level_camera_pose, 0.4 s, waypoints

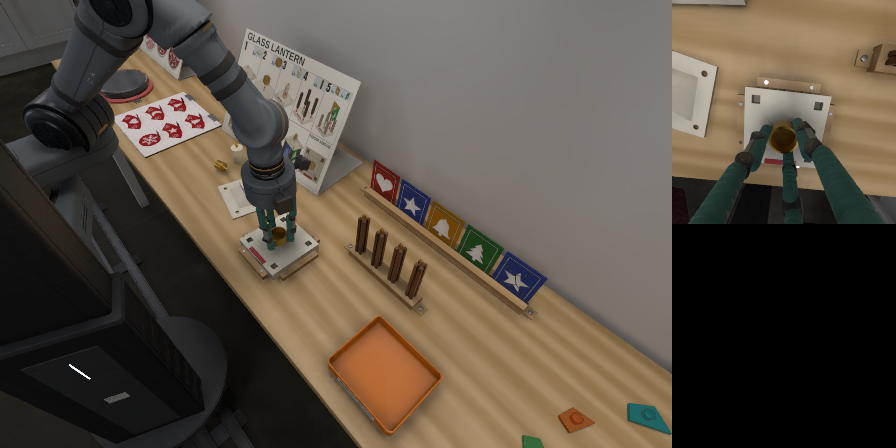R -116 647 520, 0 100 1, 100 0 1, 41. Base. Camera 1490, 2 76 65, 100 -2 0
R471662380500600501600500501041 B500500500

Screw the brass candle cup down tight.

R471662380499600500568501426031
